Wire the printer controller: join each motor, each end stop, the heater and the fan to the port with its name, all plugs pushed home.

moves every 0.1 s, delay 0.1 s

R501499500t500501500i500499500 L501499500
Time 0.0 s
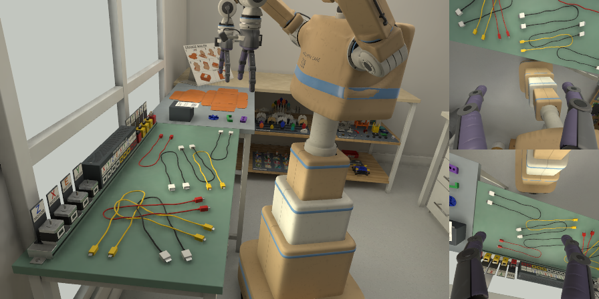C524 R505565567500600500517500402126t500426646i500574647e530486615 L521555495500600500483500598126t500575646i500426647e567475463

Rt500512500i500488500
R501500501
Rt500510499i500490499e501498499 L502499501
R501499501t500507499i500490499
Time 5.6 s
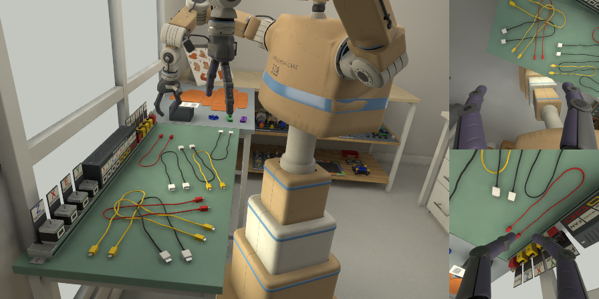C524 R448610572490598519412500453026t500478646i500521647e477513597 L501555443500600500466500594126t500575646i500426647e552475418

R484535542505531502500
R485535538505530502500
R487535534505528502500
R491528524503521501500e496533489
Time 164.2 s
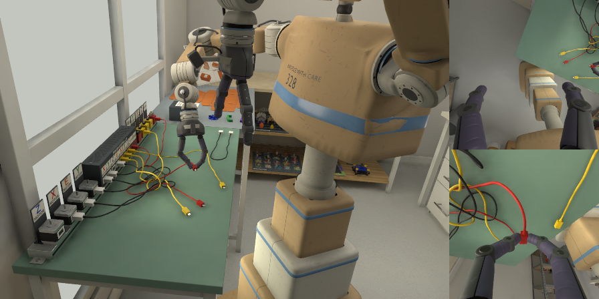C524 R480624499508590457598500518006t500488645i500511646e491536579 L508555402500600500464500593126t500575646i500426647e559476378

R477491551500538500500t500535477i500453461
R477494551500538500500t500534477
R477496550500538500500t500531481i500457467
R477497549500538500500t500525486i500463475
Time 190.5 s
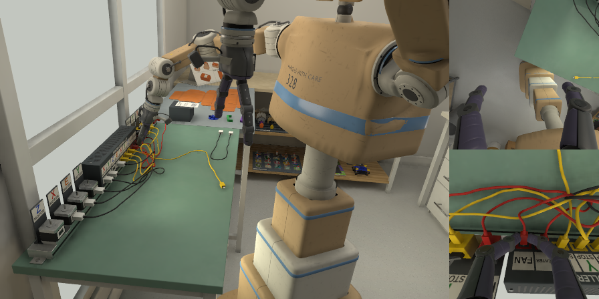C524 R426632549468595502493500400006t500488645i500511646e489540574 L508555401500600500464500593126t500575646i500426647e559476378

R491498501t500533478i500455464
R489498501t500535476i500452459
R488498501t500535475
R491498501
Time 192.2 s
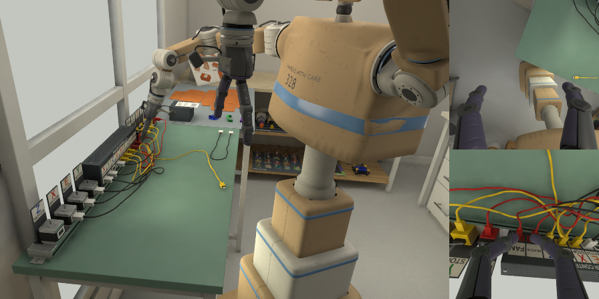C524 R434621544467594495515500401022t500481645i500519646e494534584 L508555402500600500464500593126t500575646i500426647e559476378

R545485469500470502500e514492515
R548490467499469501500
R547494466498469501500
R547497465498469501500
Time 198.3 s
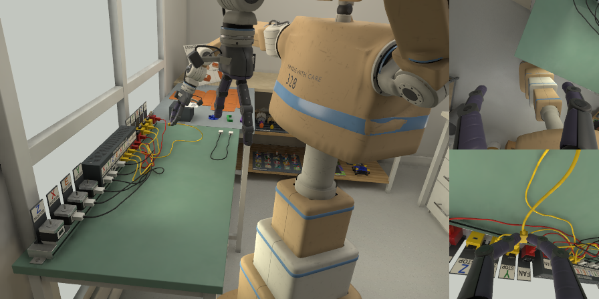C524 R451624589458590489523499403007t500487645i500511646e525529605 L508555402500600500464500593126t500575646i500426647e559476378

R485517544501522501500t500533478i500454463
R488515532501517501500t500536475i500451458
R492511519501511500500
R496506508501506500500t500535476
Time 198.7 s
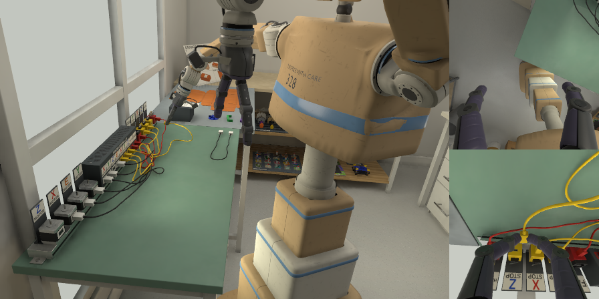C524 R444631606457590502495500400007t500488645i500511646e518533602 L507555402500600500464500593126t500575646i500426647e559476378

Rt500533478i500453461
Rt500528484i500458470
Rt500523488i500464478
Rt500518492i500472485
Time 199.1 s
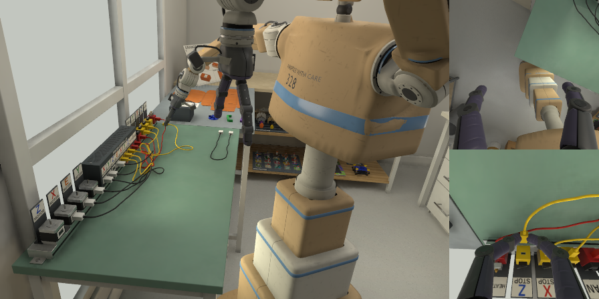C524 R443632607457590504491500400007t500488645i500511646e518533602 L508555401500600500464500593126t500575646i500426647e559476378

Rt500517492i500473485
R498497499500500501500
R489496500498500503500
R481496502497500503500
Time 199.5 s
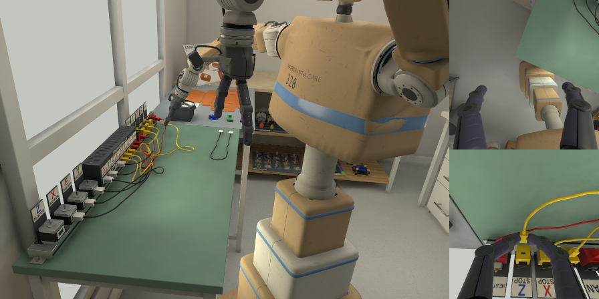C524 R442632607456590504491500400008t500487646i500511646e517533601 L508555402500600500464500593126t500575646i500426647e559476378

R478497502
R481497501
R489497501500500501500
R496498500
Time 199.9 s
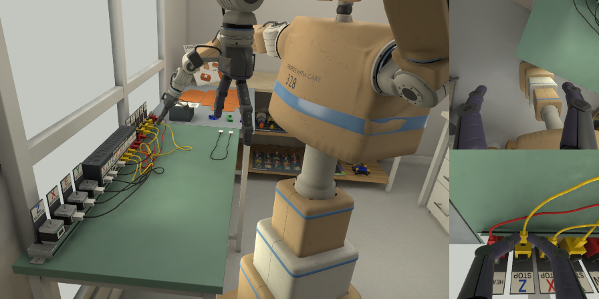C524 R433631607454589501491497400008t500487646i500511646e511536598 L507555402500600500464500593126t500575646i500426647e559476378

R499498500
R499498500
R498498499
R498498499
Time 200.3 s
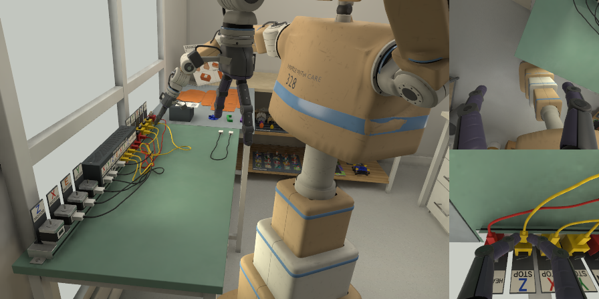C524 R432631608454589501492497400008t500487646i500511646e510536597 L508555402500600500464500593126t500575646i500426647e559476378

R497498499t500521490i500470482
R496498499t500524487i500465477
R494498499t500528484i500460472
R493498499t500531481i500457467
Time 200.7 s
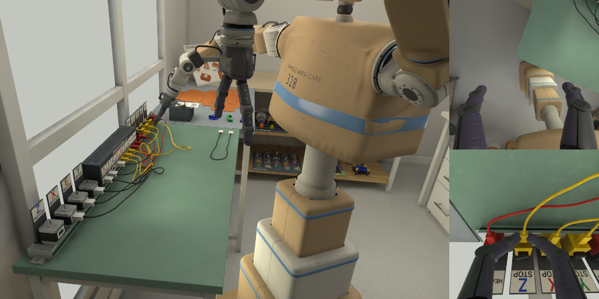C524 R431631608454589501491497400007t500487645i500511646e509537596 L508555401500600500464500593126t500575646i500426647e558476378

R492498499t500534478i500453462
R491498499t500536476i500451458
R492498498
R491497498
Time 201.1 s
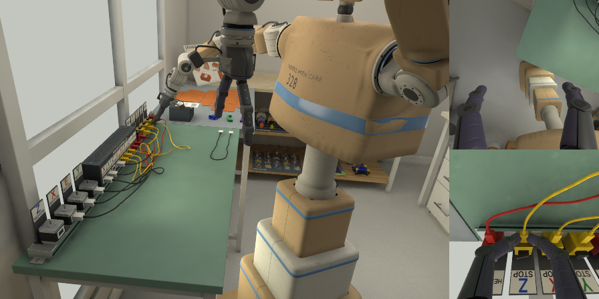C524 R430632608455589501491497400007t500488645i500511646e507538595 L508555402500600500464500593126t500575646i500426647e558476378

Rt500536475i500452459
hold
hold
R497497498500500501500t500525486i500464477
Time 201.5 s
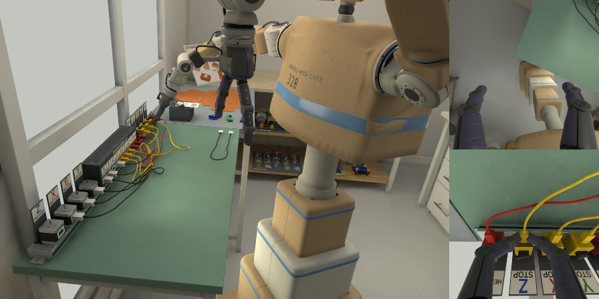C524 R430632608455589501491497400006t500488645i500511645e507538594 L508555402500600500464500593126t500575646i500426647e558476378

R501497498t500506498i500490497
R502498499t500499500i500501500
Rt500497500i500503500
R502495499t500497500i500503500
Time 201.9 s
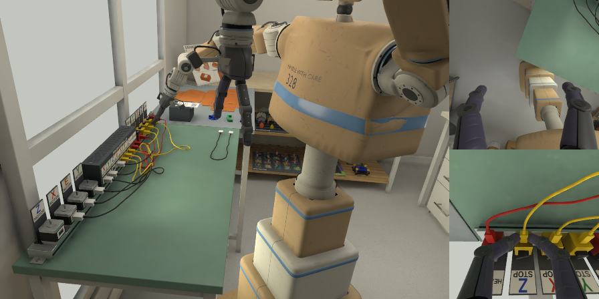C524 R430632608455589501492497400012t500485645i500513646e508537596 L507555401500600500464500593126t500575646i500426647e558476378

R505491499500501500500
R513484499500506500500
R523479498500512500500t500495500i500507500
R536478498500521500500t500493500i500509500
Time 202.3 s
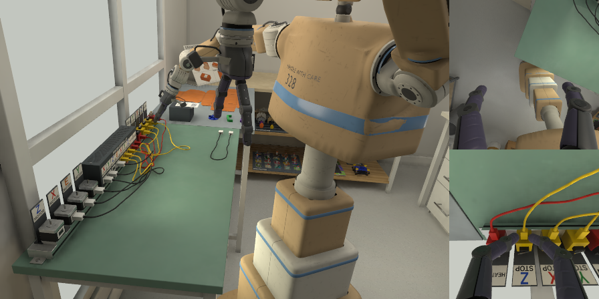C524 R435626608455589505483497402018t500482645i500516646e514533600 L507555402500600500464500593126t500575646i500426647e559475378

R545481498500528499500t500493500
R552487499500532499500
R555493499500533499500e526495508
R556497499500533499500e519500505
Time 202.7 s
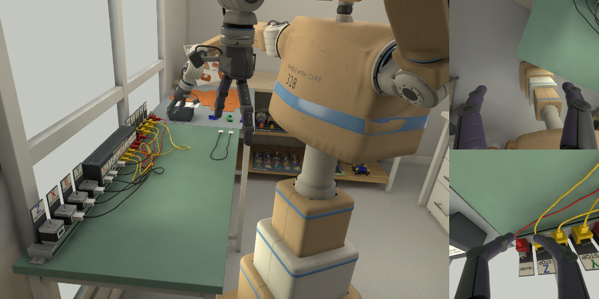C524 R456621609462589524442498418032t500475645i500524646e527529606 L508555401500600500464500593126t500575646i500426647e559476378

R557500500500534499500
R557503501500535498500
R556504500500535498500
R555506500500534498500
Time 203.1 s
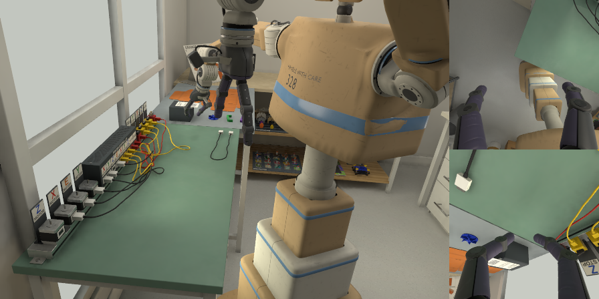C524 R479622610479589539410498456032t500475645i500524646e532528607 L508555402500600500464500593126t500575646i500426647e559476378

R555510501500534499500
R552514501499533499500
R545516501499530498500
R532514501500523498500
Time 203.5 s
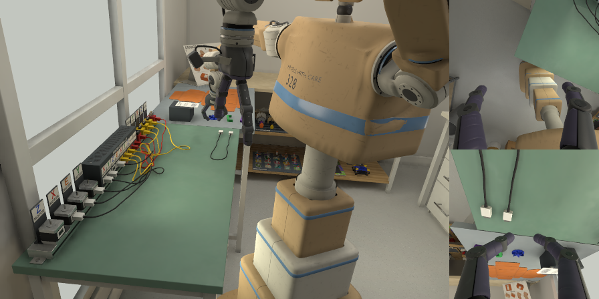C524 R501628612499590544400499501032t500475645i500524646e531528607 L508555402500600500464500593126t500575646i500426647e559476378

R519510500500515499500
R509505500
R504501499500502500500
hold
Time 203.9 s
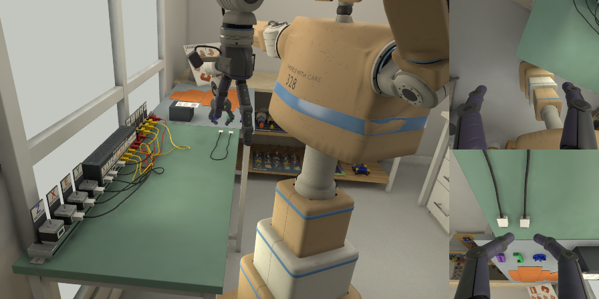C524 R506631612506590544401499515032t500475645i500524646e529529607 L508555402500600500464500593126t500575646i500426647e559476378

hold
R500506499500499500500
R500514499
R501520499500498500500
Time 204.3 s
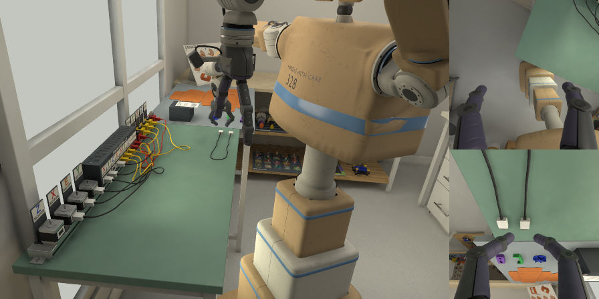C524 R506634612506590544401500514032t500475645i500524646e526530606 L508555401500600500464500593126t500575646i500426647e559476378

R500521499
R501517499
R501509499t500504500i500496500
hold
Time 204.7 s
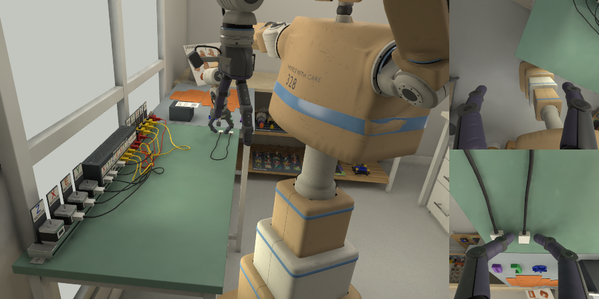C524 R506641612505590544401500513032t500476645i500524646e522533604 L508555401500600500464500593126t500575646i500426647e559476378

R501502499499500500500
Rt500504500i500496500
R500502500
Rt500504500i500496500
Rt500505500i500496500
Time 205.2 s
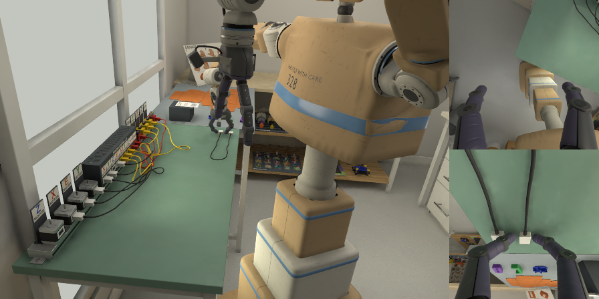C524 R506641612506590544401500513027t500477646i500521646e522533604 L508555401500600500464500593126t500575646i500426647e558476378

Ri500496500
Rt500505500i500496500
Rt500501500i500499500
R499502500t500516494i500479491
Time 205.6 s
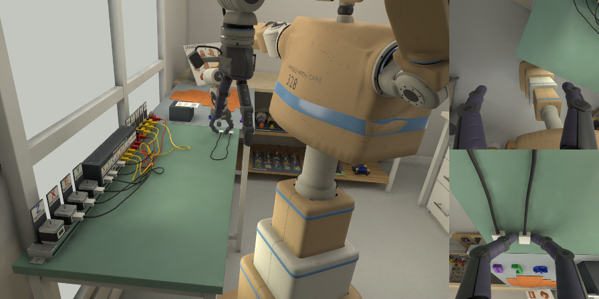C524 R506641612507590544401501513022t500479646i500518646e522533604 L508555401500600500464500593126t500575646i500426647e558476378

Rt500530485i500461476
R499501500t500538476i500453463
R499497499t500537477i500455465
R497491497499498502500t500536478
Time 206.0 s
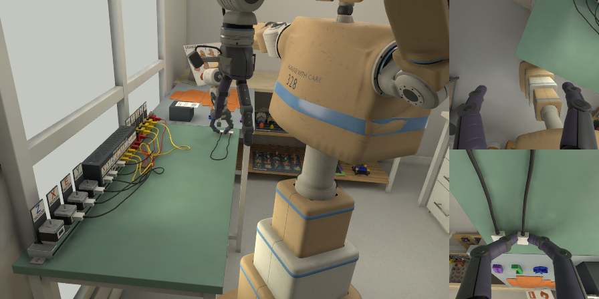C524 R506642612506590543401501513013t500483644i500512644e522533604 L508555402500600500464500593126t500575646i500426647e558476378

R493481491498494501500t500533481i500457469
R487475482496489501500t500528485i500463476
R479475471494483501500t500523489i500469483
R473477461492478500500t500522490i500471484
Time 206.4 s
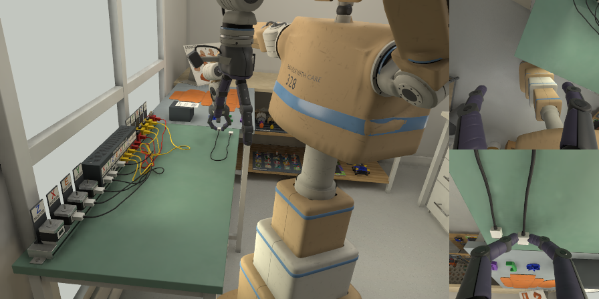C524 R501634606500592539400500501013t500483644i500513644e526530606 L508555402500600500464500593126t500575646i500426647e559476378

R471481454491476499500t500525488i500466480
R473485452492476498500t500529484i500461474
R474486449493476498500t500529485i500462475
R475487448493476498500t500523489i500469482
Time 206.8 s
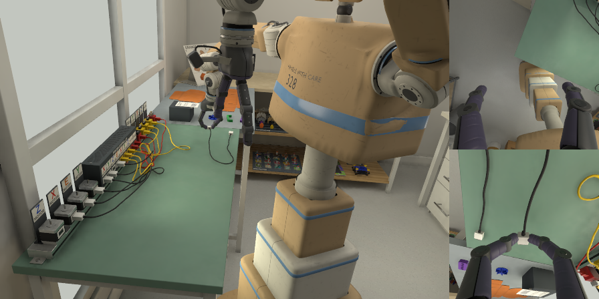C524 R489627586491596526406500466013t500483644i500513644e520531603 L507555402500600500464500593126t500575646i500426647e559476378

R476488447494476497500t500517493i500476489e465503483
R477489448496476497500t500516494i500478490e461500479
R476489447497475498500
R477490446498476499500
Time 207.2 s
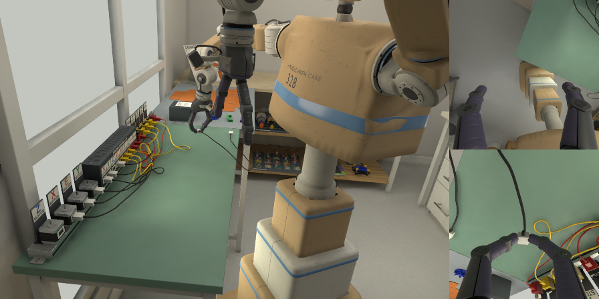C524 R479623563487598515424500435014t500483645i500513645e504532594 L508555402500600500464500593126t500575646i500426647e558476378

R478491447499477499500e459490465
R477491446499476500500e460482459
R476491448500476502500t500519492i500475487e465483458
R476492448501476503500t500517493i500477489
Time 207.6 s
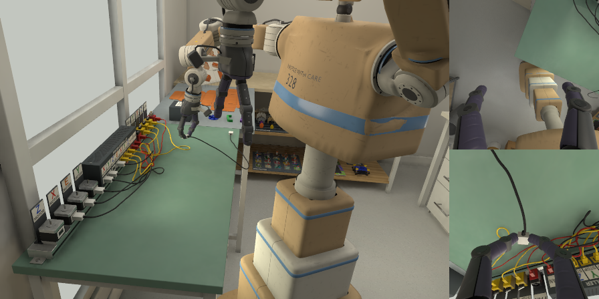C524 R469620539484598509452500412014t500483645i500513645e489526576 L507555401500600500464500593126t500575646i500426647e559476378

R474494448501476504500
R473496449501478505500
R470498450501483506500t500519492i500475487
R467501453501489507500t500522489i500470483
